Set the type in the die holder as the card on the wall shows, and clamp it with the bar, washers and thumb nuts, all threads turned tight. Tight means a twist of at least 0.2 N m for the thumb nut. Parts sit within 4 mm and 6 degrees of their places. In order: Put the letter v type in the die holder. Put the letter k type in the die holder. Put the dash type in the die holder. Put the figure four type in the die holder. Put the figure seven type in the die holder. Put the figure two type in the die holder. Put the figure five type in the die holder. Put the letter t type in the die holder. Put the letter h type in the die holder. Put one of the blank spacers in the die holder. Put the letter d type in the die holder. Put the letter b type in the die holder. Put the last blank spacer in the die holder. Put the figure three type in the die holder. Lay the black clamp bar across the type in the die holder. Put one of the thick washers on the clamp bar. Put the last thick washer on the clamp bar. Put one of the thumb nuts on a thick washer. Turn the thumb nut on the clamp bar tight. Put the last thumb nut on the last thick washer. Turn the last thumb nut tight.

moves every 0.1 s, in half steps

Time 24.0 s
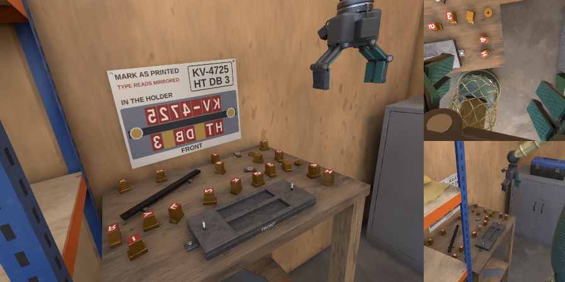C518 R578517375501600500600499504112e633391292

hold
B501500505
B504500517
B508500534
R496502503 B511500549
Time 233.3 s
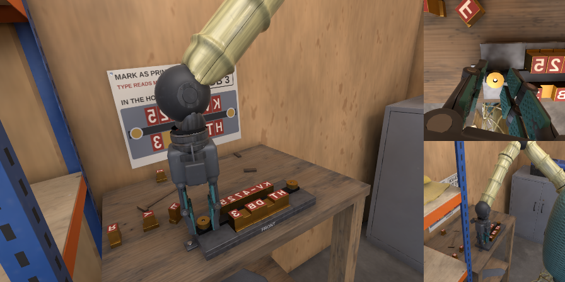C518 R488565335500600500597500526031e577429360

R500498500500388502500
R500500500500388500500e524556549
R500500500500390500500e522556545
R500500500500392500500e519550539
R500500500500394502500
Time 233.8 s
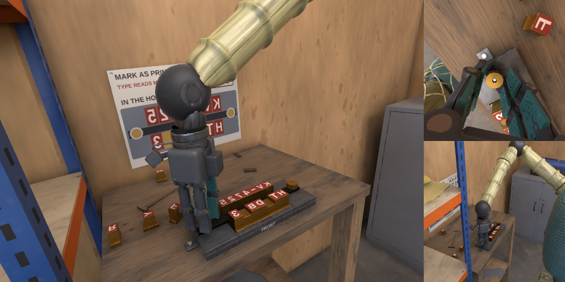C518 R488565335500600500527500596031e584444373

R498500500500394502500e514544530
R500500498502396500500e513546528
R500502500502396500500
R500500500500396502500e513538522
R500500498500396500500e509540521
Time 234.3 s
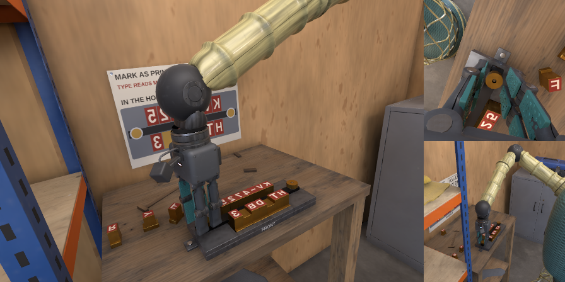C518 R488565335500600500435500576031e587455380

R500500500500394500500
R500500500500394500500e510534517
R500500500500396502500
R500502500500396502500e510532515
R498500500500396502500e506532513
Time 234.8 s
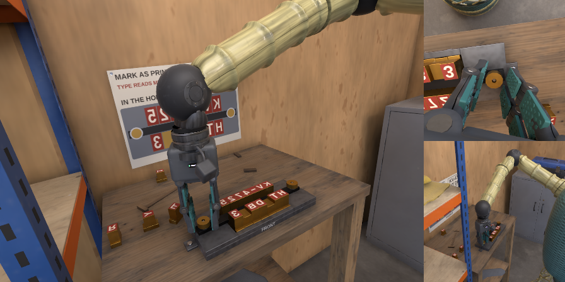C518 R488565335500600499401500486031e590464385

R500500500502396500500e503530510
R500498500502394500500
R500500498500396500500e505526511
R500500500500398502500
R500502500500400502500e505526509
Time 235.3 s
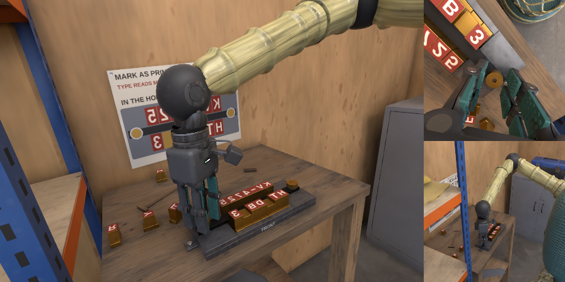C518 R488565335499600500456500410031e591471388

R500500500500400500500e505526509
R500500500500402500500e501524506
R500500500502412500500
R500500498502430500500e501514504
R498498498500458500500
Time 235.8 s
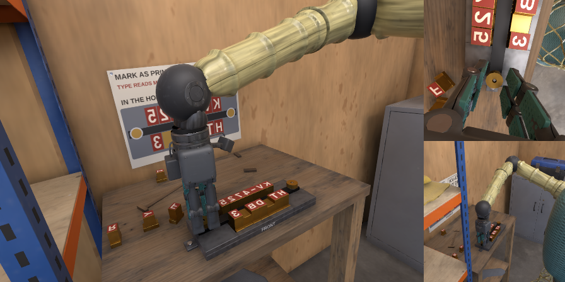C518 R488565334500600500533500405031e592477389

R500500500
hold
hold
hold
hold
R498500500500516500469
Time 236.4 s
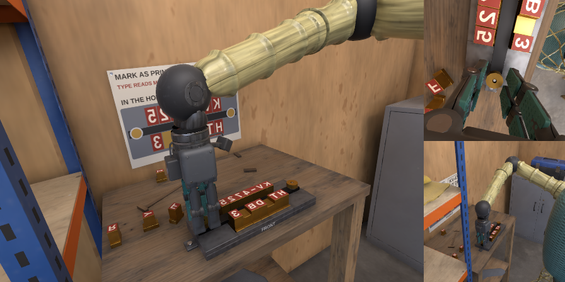C518 R488565335500600500534500406031e592477389

R498500498500536500500
R500500498500564500500e500490498
R500500500500590500500
R500500500500602500500e497480494
R500500500500604500500e497482494
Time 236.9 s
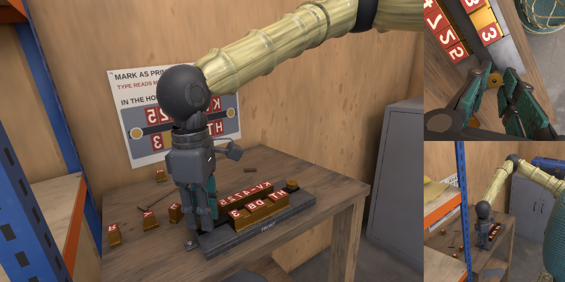C518 R488565335500600500461500408022e591473388

R500500500500604500500e495478491
R500500500500606498500e495474491
R500500500498606498500
R500500500498604500500e493474489
R500500498500602500500e493476489
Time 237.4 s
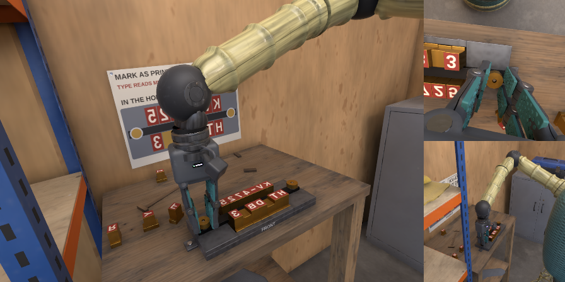C518 R488565335500600500402500481022e590466386

R498500498500604498500e493474489
R498500498500606498500
R498500498500606498500e490466485
R498500498500604498500e492472487
R500500498498604498500
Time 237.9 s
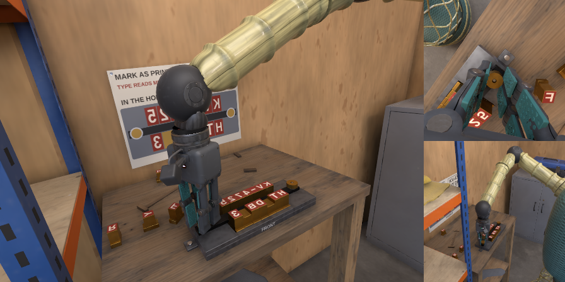C518 R488565335500600500431500572022e588458382

R498500498498604500500e490464481
R498500498500604498500e488464480
R498500498500604498500e487464478
R498500498498604498500
R498500498498604500500e487460474
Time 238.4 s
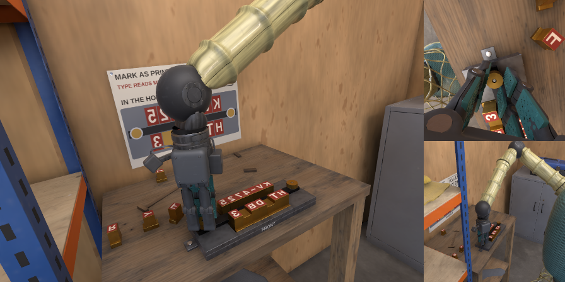C518 R488565335500600500522500598022e585448376

R498500498500608500500e486460472
R498500498500610498500
R498500498500610498500e479450461
R498500498500610498500
R498500498500610500500e474448452
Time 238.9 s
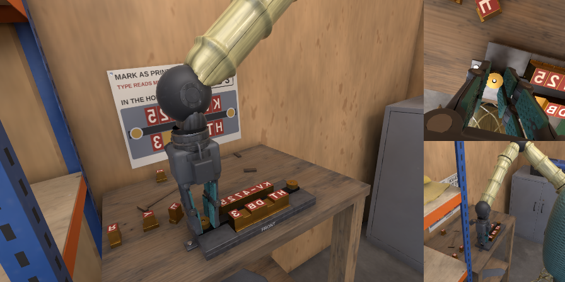C518 R488565335500600500595500531022e580435366

R498500498500606498500
R498500498500588498500e476458454
R498500498500566500500
R498500498500536500500
hold
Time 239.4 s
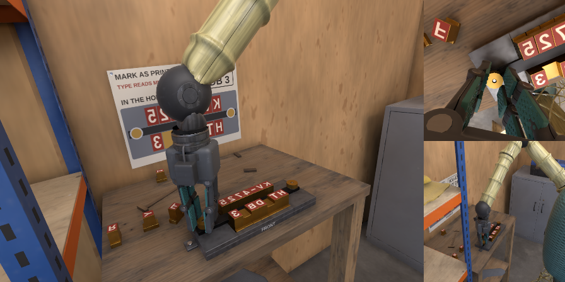C518 R488565335500600500596500472022e574425356

R498500498500502500500
hold
R498500498500496500510
R498500498500482500509
R498500498500462500500e514524528
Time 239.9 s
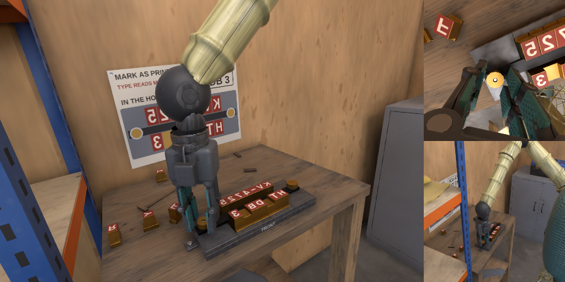C518 R488565334500600500598500480031e574425356

R500498500500430500500
R502500502500402500500e527550554
R500500500500392500500
R500500500500390502500e526556550
R500500500500390502500e526554546
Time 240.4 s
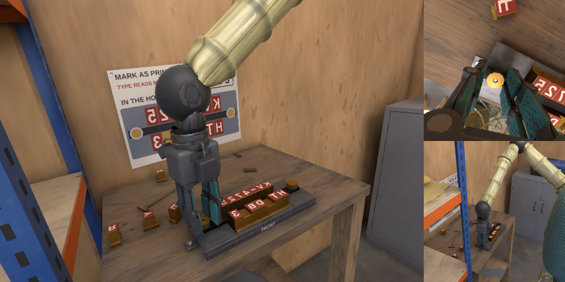C518 R488565335500600500574500567031e581438369

R500500500500390500500e519552539
R498500500500392500500
R498500500500394502500e516544530
R500500500500394502500e516544530
R502500500502396502500e513542526
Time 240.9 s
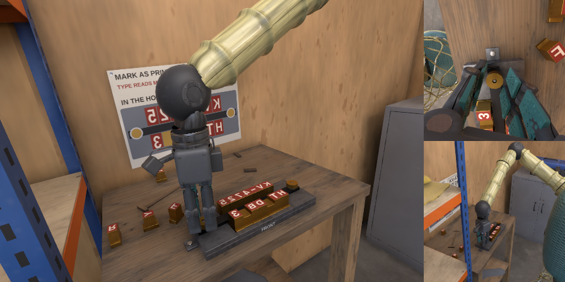C518 R488565335500600499483501598031e586451378

R500500500502394500500
R500502498500394500500e508538519
R498500498500396500500e511540522
R500502500500396502500
R500500502500396502500e508532515
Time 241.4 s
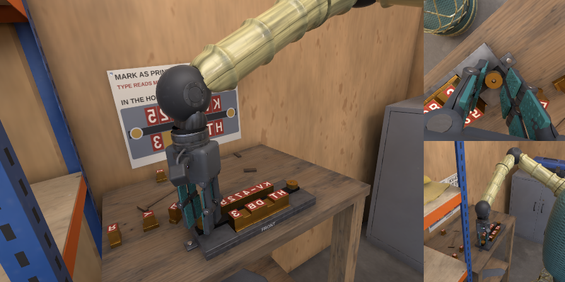C518 R488565335500600499408500539031e589461383

R500500500502394500500e508534515
R500500498502396500500
R500500500500394500500e505528511
R500498500500394502500e508532513
R500500500500396502500e507530511
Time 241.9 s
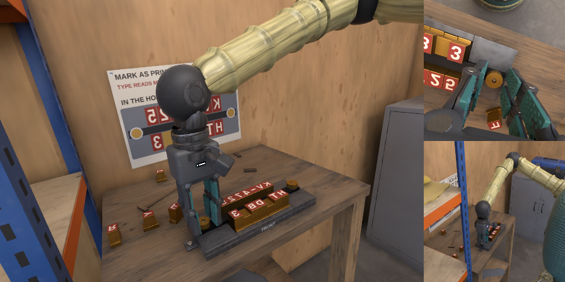C518 R488565335500600500417500444031e591469387

R500500500500398500500e503526508
R500500498500398500500
R500500498500400500500e501522506
R500500500500400502500
R500502500500402502500e503524506
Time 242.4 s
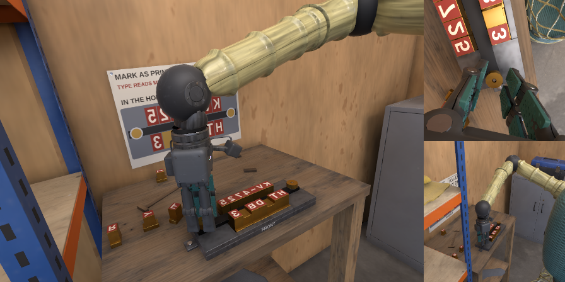C518 R488565335500600499498499400031e592475389

R500500500502414500500
R498500500502432500500e499514504
R498498498500462500500
R500500500
hold
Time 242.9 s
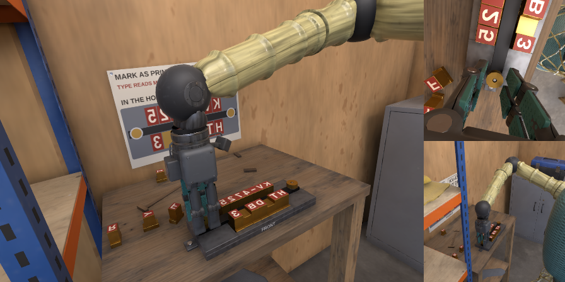C518 R488565335500600500538500408031e592478390

R500500500500500500500
hold
R500500500500502500469
R502500498500516500500
R502500498500534500500e500496498
R500500500500564500500
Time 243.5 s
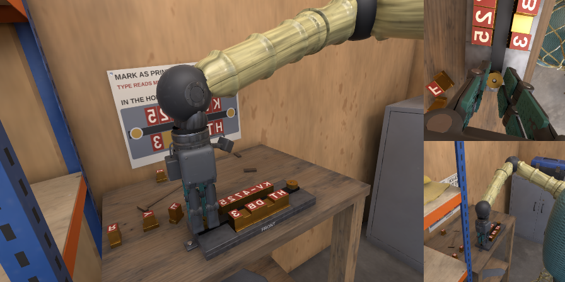C518 R488565335500600500527500404022e592478389

R500500500500592500500e499484496
R500500500500604498500
R500500500500606498500e495478493
R500500500500604498500
R500500500500604500500e495476491
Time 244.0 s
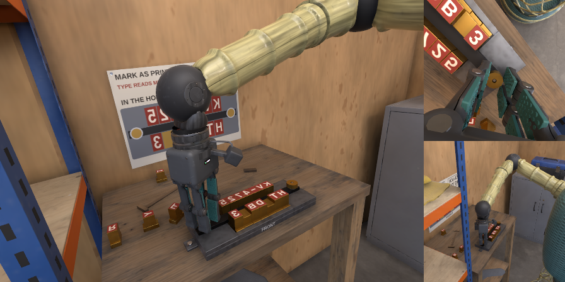C518 R488565335500600500439500421022e591472388

R500500498500606500500e495478491
R500500498500606500500e495476491
R500500498500606498500e491474489
R500500498498606498500
R500500498498606500500e494470487
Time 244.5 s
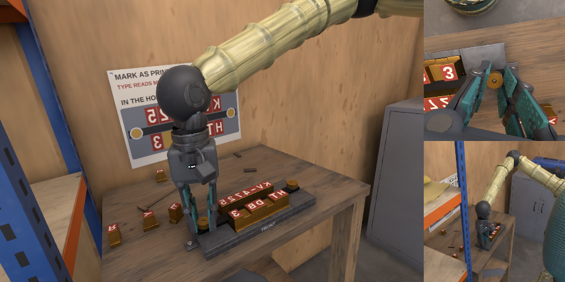C518 R488565335500600500400500507022e590465385

R500500498500606498500e492470487
R500500498500606498500e494470487
R500500498500606498500
R500500498500606500500e492464483
R500500498500608500500
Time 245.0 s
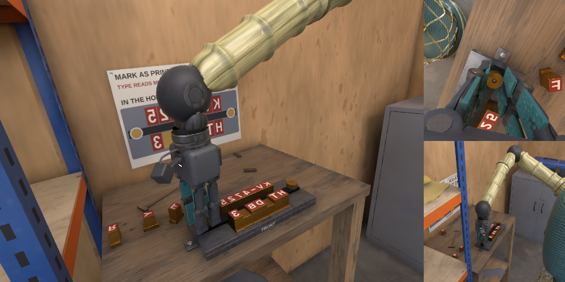C518 R488565335500600500450500586022e588456381

R500500498498608498500e490464481
R500500498498608498500e489464478
R500500498498610498500e487460474
R500500498500612500500e486456470
R500500498500616498500
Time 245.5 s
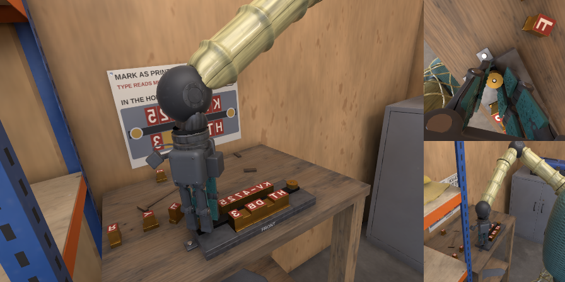C518 R488565335500600500545500589023e584445374

R498500498500614498500e479450463
R500498498500608500500
R500498498500590500500e482460465
R500498498500568500500
R500498498500538500500
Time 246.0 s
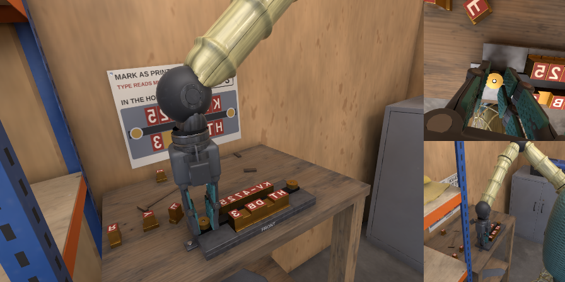C518 R488565335500600500597500523023e579434365

hold
hold
R500498498498508500500
R500498498498546500500e490482483
R500498498500580498500e479464463
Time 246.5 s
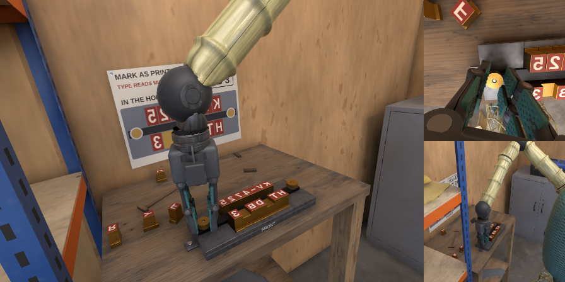C518 R488565335499600499600501502023e578431363

R500498498500562498500
hold
hold
hold
R500498498500502500515
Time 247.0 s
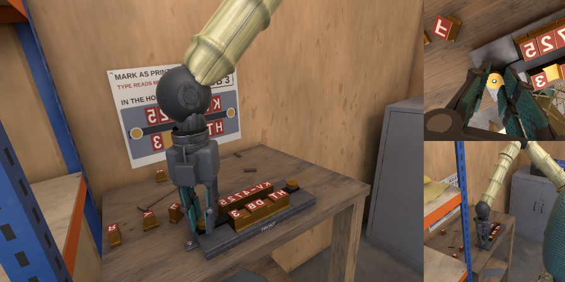C518 R488565335500600500597500476022e576428359

hold
hold
hold
R500494500
R500482500
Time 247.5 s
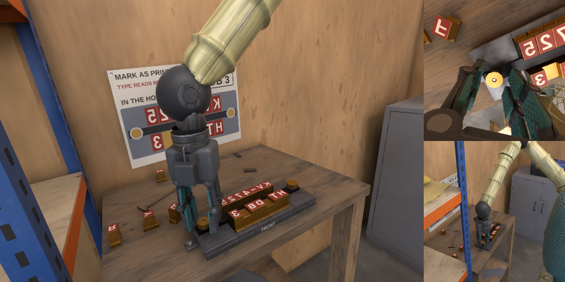C518 R488565335500600500597500475037e576427358

R500470498
R500460500e523486497
R506458497e530486500
R521464493
R542462485
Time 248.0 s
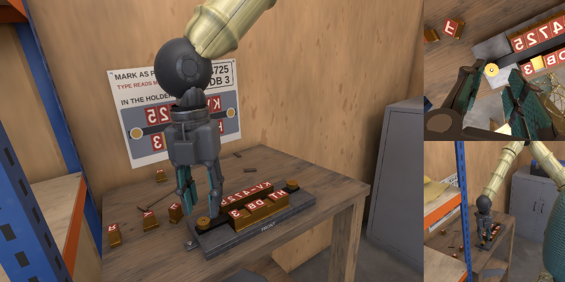C518 R490555334500600500597500475037e583423357

R563454478
R582448472e583458485
R593448470e595460486
R595450468e599462483
R595452468e602466479
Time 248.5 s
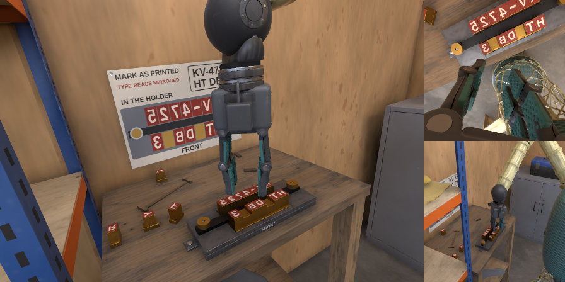C518 R512542327499600500597501475037e605411352

R593456468e602474479
R588460471500500498500e595480480
R574472477e579488484
R551486482e552494491
R530496490
